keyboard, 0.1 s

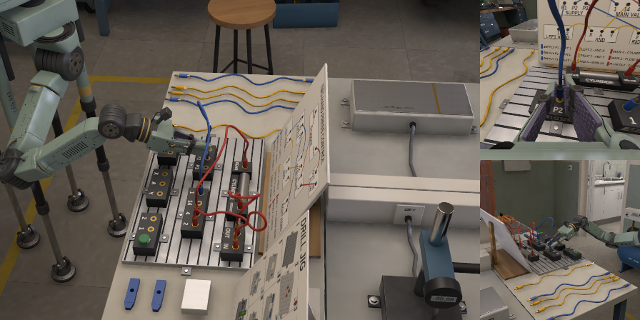R -118 1109 1250, 91 40 4, 5 -1 -100, 12. Base. Camera 1199, -1 68 73, 100 2 0

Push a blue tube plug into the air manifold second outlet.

> d1 f6 x12
